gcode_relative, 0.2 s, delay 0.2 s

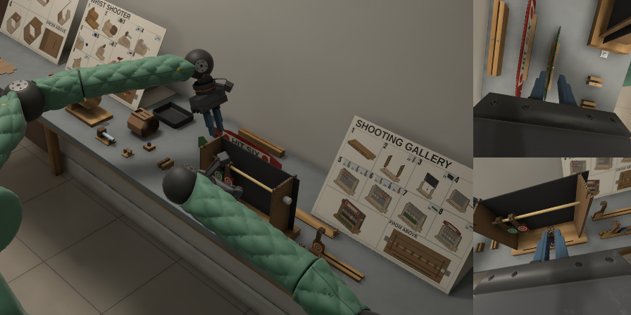R 708 -101 177, 83 -5 -56, -5 -100 0, 11. L 973 188 102, -2 -37 -93, -100 5 0, 24. Base. Camera -214 -821 1124, 64 50 -58, 64 -77 4

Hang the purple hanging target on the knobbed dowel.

T1 G91 G1 X23.0 Y16.1 Z-1.7 A0.0 B0.0 C0.0 S0.3
T2 G91 G1 X0.0 Y0.5 Z-0.2
